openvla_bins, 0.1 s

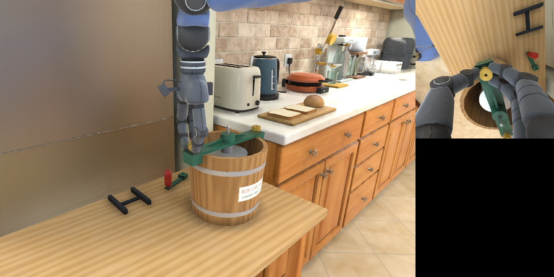R -37 11 770, -1 94 33, -37 -31 87, 15, tips 0 -20 177, 15 17 177, -15 18 178. Base. Camera 513, 2 -94 -34

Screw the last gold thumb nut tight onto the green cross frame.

128 128 128 128 127 128 1 128 125 129 128 130 129 128 130 129 128 128 128
